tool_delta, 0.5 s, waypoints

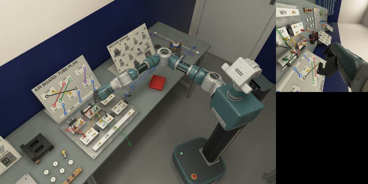R -255 1034 777, -72 61 34, -47 -7 -88, 17, tips 17 25 107, 17 70 107, 7 44 74, -10 40 66, -22 39 60. Base. Camera 2100, 0 79 62, 100 0 0

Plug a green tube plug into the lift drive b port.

R552542571544503526499t500500500i500500500m500500500r500500500l500500500 B500500500
